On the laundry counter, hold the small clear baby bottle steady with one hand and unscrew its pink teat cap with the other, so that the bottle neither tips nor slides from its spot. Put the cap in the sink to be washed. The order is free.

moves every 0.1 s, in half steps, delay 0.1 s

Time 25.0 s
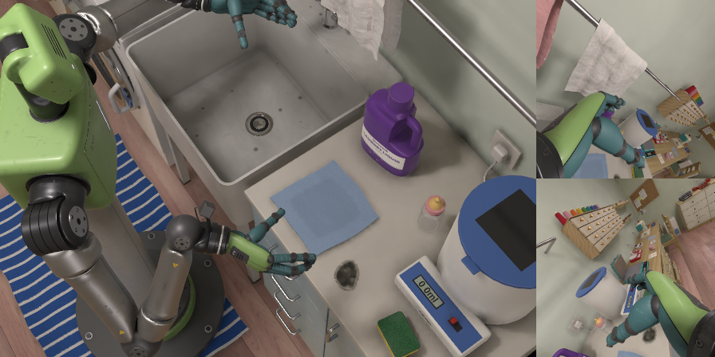C563 R502834389583527548550501413096t515488623i521606624m504606625r487607622l472604602e415892352 L492789482552518417415498447096t515512623i521394624m504394625r487393622l472396602e435843565

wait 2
Li501500500r500511501l500502501
Li502500500m501500500r500542494l502524507
Li502500500m502500500r502563467l506554496
Lr503549448l507560468
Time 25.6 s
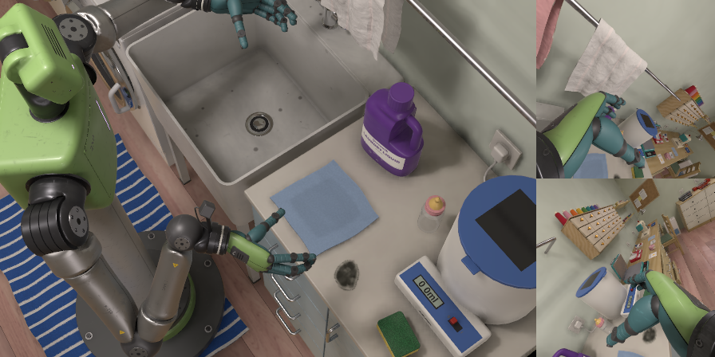C563 R502834389583527548550501413096t515488623i521606624m504606625r487607622l472604602e415892352 L492789482552518417415498447096t515512623i523395624m505394625r487425619l473412608e435843565

Ll504537455
Ll501510466
hold
Lr500500495l501500495
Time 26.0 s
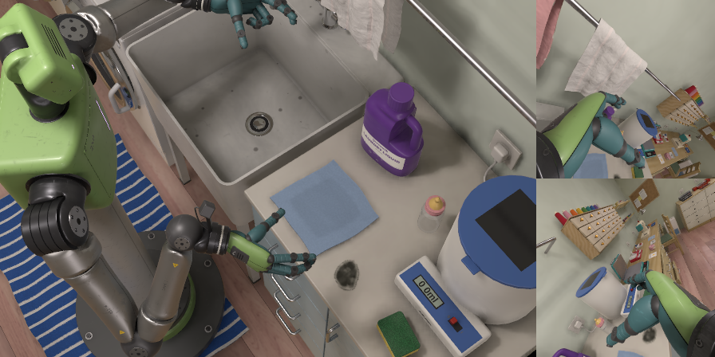C563 R502834389583527548550501413096t515488623i521606624m504606625r487607622l472604602e415892352 L492789482552518417415498447096t515512623i523394624m506394625r490460571l478462564e435843565

Rm500498500 Ll501499497
Ri498500500m500481499r500489501l500498501 Ll501500498
Ri496500500m500456485r500458494l502476507 Ll500499499
Ri495500500m502446462r502437467l506446496
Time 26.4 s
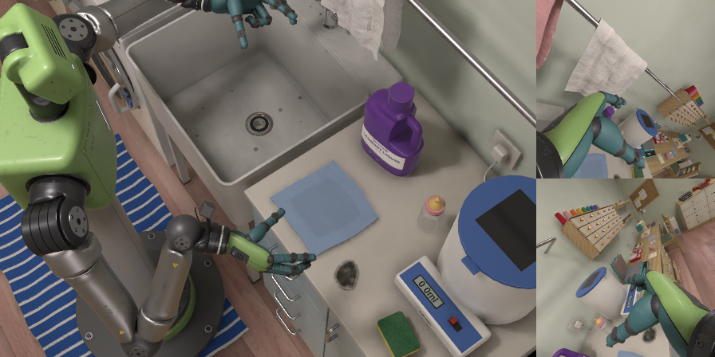C563 R502834389583527548550501413096t515488623i520606624m504593625r487598622l472602604e415892352 L492789482552518417415498447096t515512623i523394624m506394625r490460566l479461560e435843565

Rm502460457r503451448l507440468
Ri498500500m502484470l505463455
Rl501490466
Rm500499494l500500486
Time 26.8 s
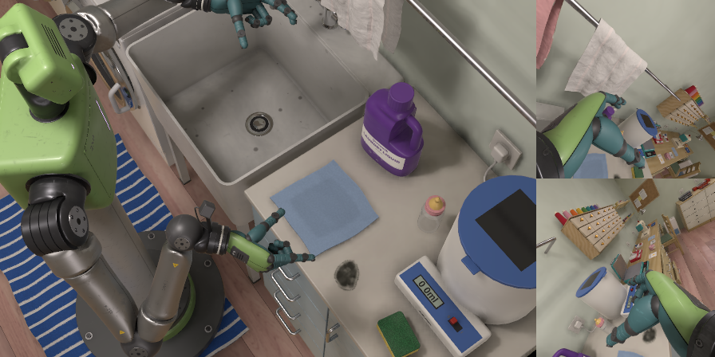C563 R502834389583527548550501413071t515488623i516605624m506544580r490540572l479537570e415892352 L492789482552518417415498447096t515512623i523394624m506394625r490460566l479461560e435843565

Ri500499500m500500496r500501495l500501494
R500500500499498502500t500506501i500494501m500500497 L501502498
R503498500496496502500t500511501i500489501 L503504497
R507496498493492502500t500512501i500486501r500500499 L508510494
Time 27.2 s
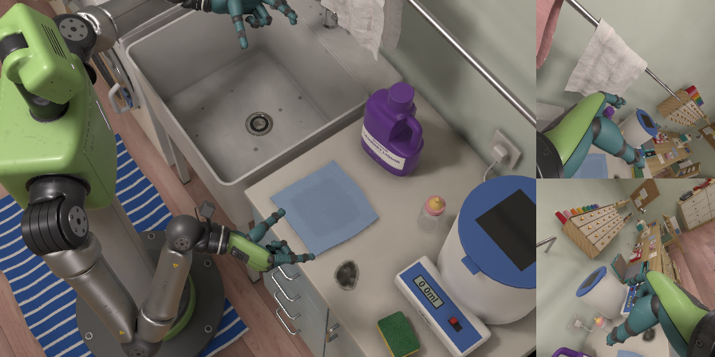C563 R502834389583528549551500414066t515492624i515601625m506544575r490541567l479539560e415891352 L492789482552518417416498447096t515512623i523394624m506394625r490460566l479461560e435843565

R510494498489486504500t500511500i500493500 L512518492
R513492498485480505500t500505500i500495500 L517524486
R514492499482474508500i500497500 L523530483
R515490498478472510500t500507500i500492500m500500498r500500499l500500499 L528536480
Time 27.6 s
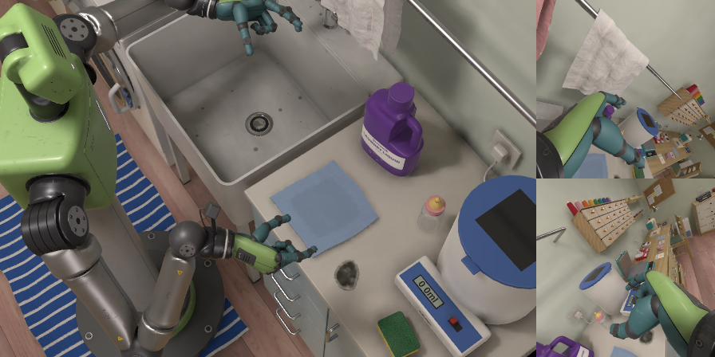C563 R505833389576535555561494421048t515503624i516589625m506544575r490540566l479539560e416888346 L495793479552518417415498447096t515512623i523394624m506394625r490460566l479461560e435845564

R517488499477470509500t500502500i500499500m500500499r500499500l501500500 L532544478502500501500
R518488497479470509500m500500501r500499500 L535548475502498501500
R518490497479470509500m500500501r500500501e514450454 L536550473
R518492500477470509500 L538552472
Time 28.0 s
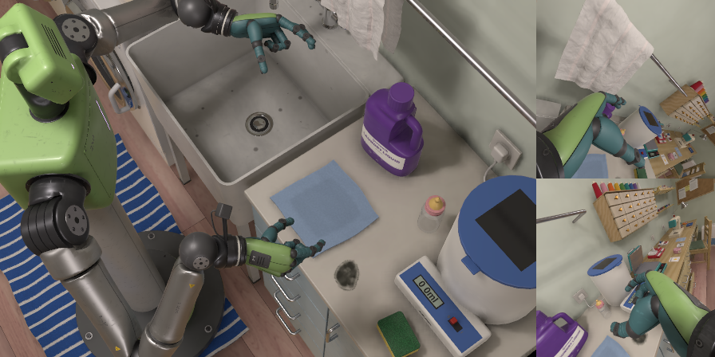C563 R508832389559550563577488437045t515506624i515587625m506544574r490540566l479539560e420878336 L502802474553519417416498446096t515512623i523394624m506394625r490460566l479461560e436851560

R521494503476472506500 L538550472
R523500504478472504500 L538550472e503524479
R524502505479470503500r500500499 L536550473502498501500
R526506507479470500500 L536550473
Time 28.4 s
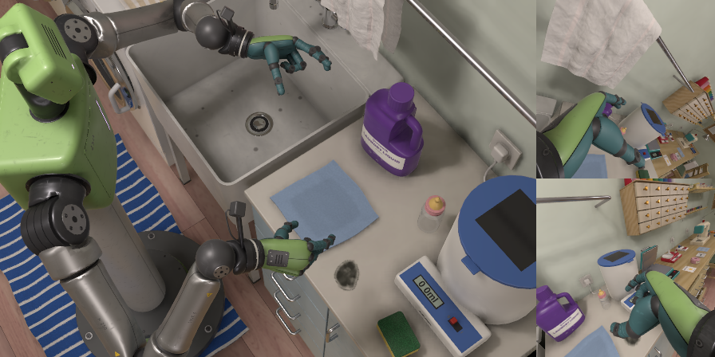C563 R512832390543563564589482458045t515505624i515588625m506544574r490540567l479539560e423868329 L510813468553519417416498446096t515512623i523394624m506394625r490460566l479461560e437858555

R530508508477470499500 L538550472
R532512509477470496500 L536550473
R532518512478470494500 L536552473
R534522513480470493500 L538550475502498501500
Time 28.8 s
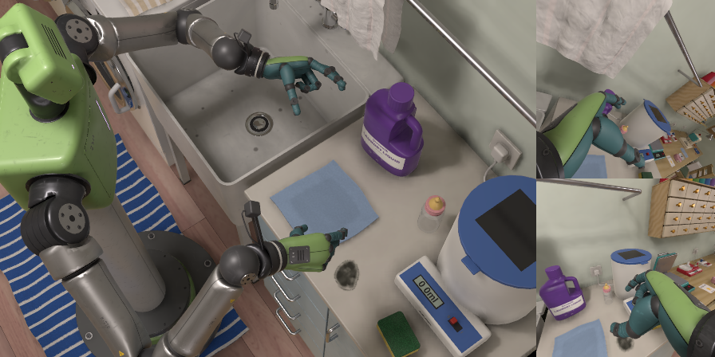C563 R518834391530574561595476483045t515505624i515588625m506544574r490540566l479539560e428863328 L518824462553520418416498446096t515512623i523394624m506394625r490460566l479461560e437864549

R535524515479470490500 L538550472e505518473
R537528516481470489500 L538550472502498501500
R538530517482470487500 L538550475502498501500
R538532517482470484500 L538550475502496501500
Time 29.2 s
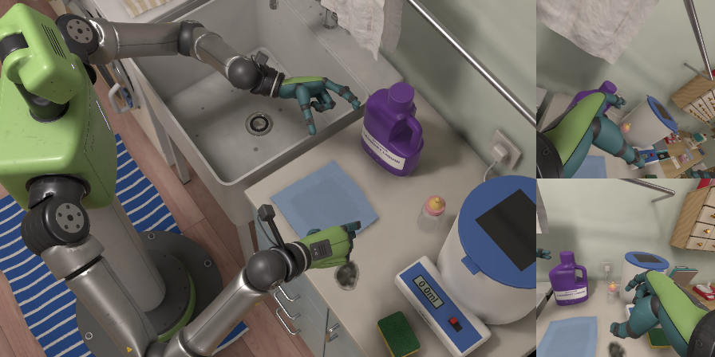C563 R525840394522580555594468509045t515505624i515588625m506544574r490540566l479539560e432861330 L526835456554521418417498445096t515512623i523394624m506394625r490460566l479461560e438869543

R537534519483472483500 L537550476502496501500
R537536519483472483500 L536550473502496501500e508514467
R540534519483472483500 L539550473502496501500
R537532519482472481500 L539548473502496501500
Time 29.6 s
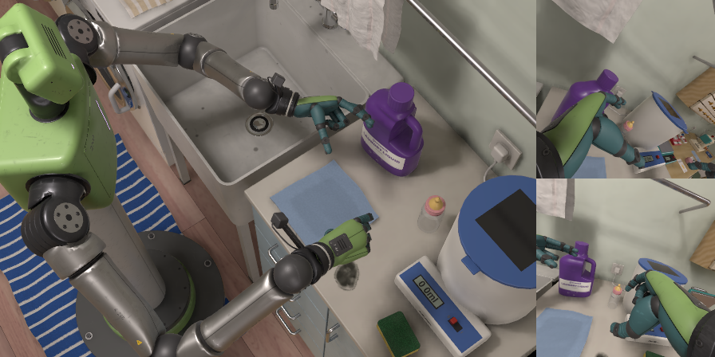C563 R533848398521585549585460533045t515505624i515588625m506544574r490540566l479539560e437862335 L535846450556523420418499442096t515512623i523394624m506394625r490460566l479461560e439873535

R535532517480474480500 L538550475503494503500
R534532516479476479500 L537550476504494501500
R532532515480478477500 L536550473504494501500e509508460
R529528515481478476500 L538550475503494503500e510504458
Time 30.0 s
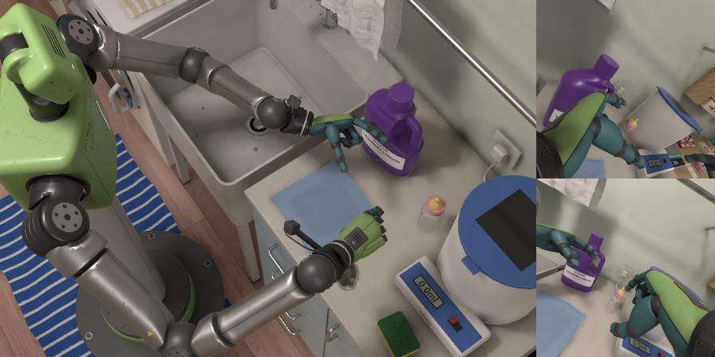C563 R541855401525588540571455555045t515505624i515588625m506544574r490540566l479539560e443861340 L543857444558525423420499440096t515512623i523394624m506394625r490460566l479461560e441876526

R529526515480480474500 L538548475503494503500e510504455
R526524512480482474500 L538550475503492503500e509504453
R524524513481482473500 L538548475503492503500
R524524513480484472500 L538548475503494503500
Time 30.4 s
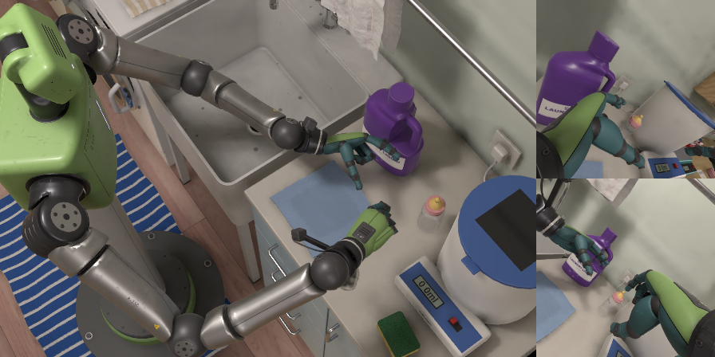C563 R548860404536588532552453571045t515505624i515588625m506544574r490540566l479539560e446862345 L551868439561528426423499436096t515512623i523394624m506394625r490460566l479461560e443877516

R522522514480486472500 L538548475503494503500
R522520514480486472500 L538548477504492501500
R519520514478486473500 L540546482504492501500
R520520520478486473500 L537544487503494503500e517478462
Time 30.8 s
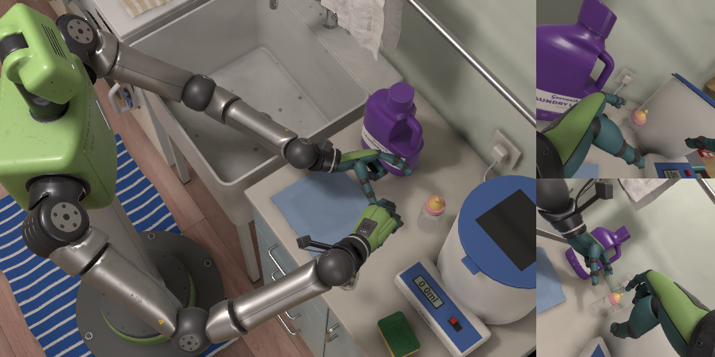C563 R553865407551583523534456583045t515505624i515588625m506544574r490540566l479539560e448863349 L560878433564531430426500432096t515512623i523394624m506394625r490460566l479461560e445876505

R522520524477488475500 L534538495503494503500e524470478
R523518528477488475500 L530530502503496503500e522472484
R522518530476488476500 L523522504503496503500e516478488
R522518532474488475500 L517516504e512482492
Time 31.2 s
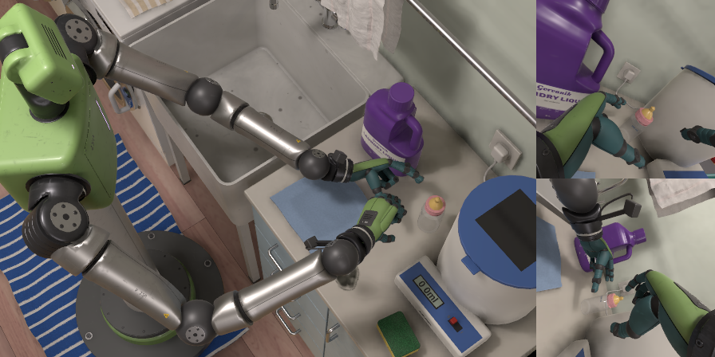C563 R558869412564575515518466592045t515505624i515588625m506544574r490540566l479539560e450864353 L567886433566533433429500430096t515512623i523394624m506394625r490460566l479461560e449871498

R523518538473488476500 L511508502e511486496
R521516540472490478500 L506506502
R520516541472490478500
R520514538475492481500
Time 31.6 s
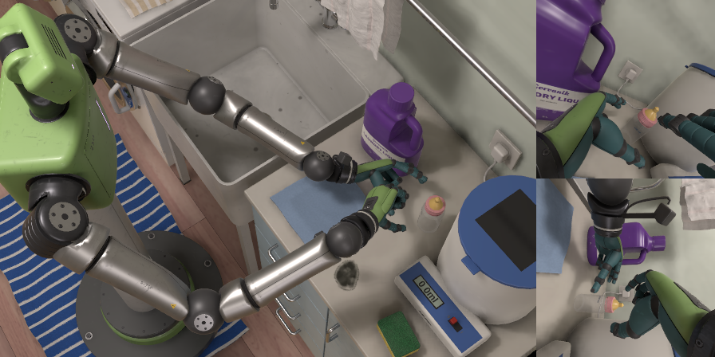C563 R564872420576565506506484599045t515505624i515588625m506544574r490540566l479539560e453863358 L569888433567534434429500429096t515512623i523394624m506394625r490460566l479461560e451868497

R518512534479494484500
R512508523484496488500
R507506517489496491500
R503504508495498496500
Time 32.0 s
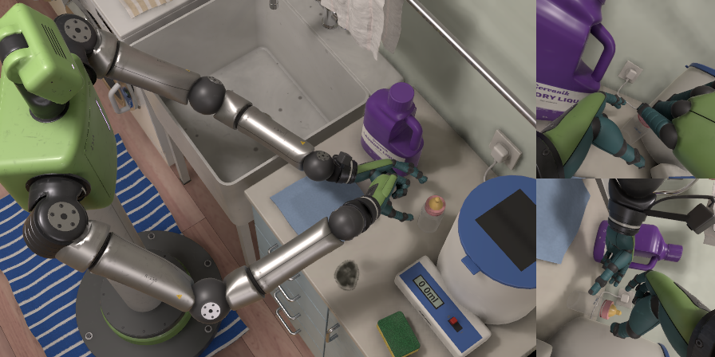C563 R567874426582557500500499600045t515505624i515588625m506544574r490540566l479539560e456862364 L569888433567534434429500429096t515512623i523394624m506394625r490460566l479461560e451868497

hold
hold
Rt500501500i500498500
R502500501500502500500t500502500i500497500 L501500498
R504502501500506500500t500508500i500492500m500500498r500500499l500500499 L505502497500502500500e509488502
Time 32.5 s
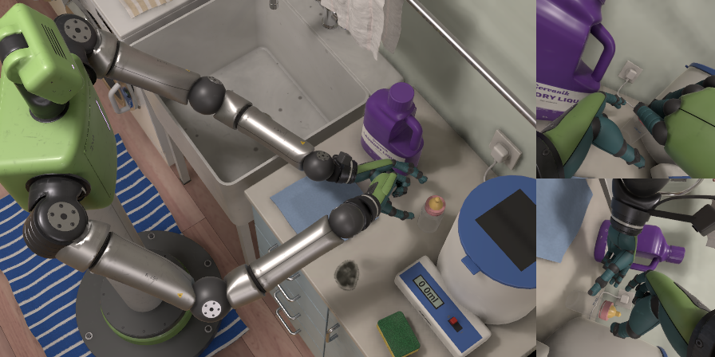C563 R568874427583556500500500600045t515506624i516587625m506544574r490540566l479539560e457862365 L569888433567534434429500429096t515512623i523394624m506394625r490460566l479461560e451868497

R507504504499510502500t500502500i500498500m500499500r499500500l499500500 L511504494500504500500e511482499
R510506506500514503500i500502500m500500501 L514506493498506499500e511480494
R515504510500520503500m500500501r500500501 L516508490498510499500e512478486
R519506511500524503500l501500500 L518510492498510499500e511478481
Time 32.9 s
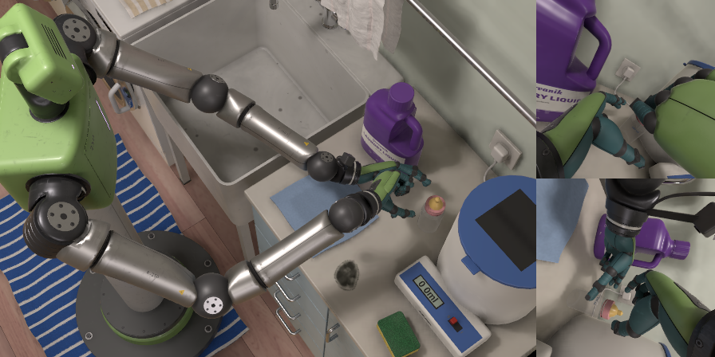C563 R569875427582557493509500600040t515509624i515584625m506543574r490540566l478539560e457862367 L571889432564533431427500432096t515512623i523394624m506394625r490460566l479461560e453865496

R521508513502528504500l501500500 L518508492498508499500e511478478
R521510510502530504500 L514508491500508500500e508480478
R522510508502530504500 L511508494500506500500e507482480
R522510508500528506500 L510508495500504500500e506484478
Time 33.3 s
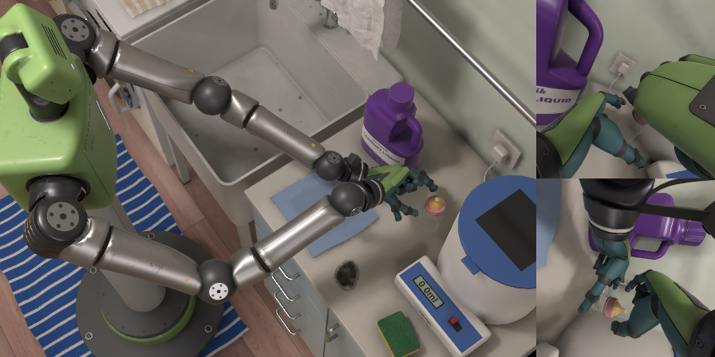C563 R574877429577560477529499596042t515508624i515585625m506544574r490540566l479539560e459862374 L575891430560532426422500437096t515512623i523394624m506394625r490460566l479461560e455860492

R522512506500528506500 L510504495500504500500
R521512503502528504500 L510504495498504499500
R521512500502528504500 L507504495498504499500
R520512499502524504500 L504506495500504500500
